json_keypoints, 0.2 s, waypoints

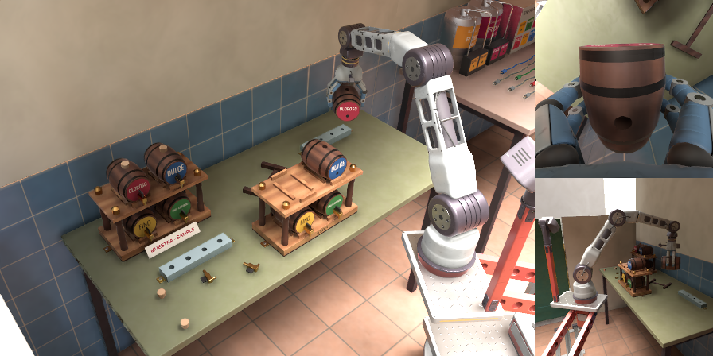R 527 -573 298, 0 0 -100, 100 -5 0, 95, tips 18 -56 148, 18 55 147, -18 55 147, -18 -56 147. Base. Camera 925 1134 1329, -5 -78 -63, -100 6 0
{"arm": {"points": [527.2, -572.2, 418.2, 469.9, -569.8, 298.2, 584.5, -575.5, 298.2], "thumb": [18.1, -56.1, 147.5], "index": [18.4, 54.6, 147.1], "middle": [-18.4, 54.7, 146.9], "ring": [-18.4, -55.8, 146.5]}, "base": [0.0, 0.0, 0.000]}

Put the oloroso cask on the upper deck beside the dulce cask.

{"arm": {"points": [543.6, -558.7, 443.2, 494.9, -548.0, 323.2, 592.1, -570.2, 323.2], "thumb": [18.1, -28.1, 146.5], "index": [18.4, 10.6, 141.1], "middle": [-18.4, 9.7, 140.9], "ring": [-18.4, -7.8, 139.5]}}
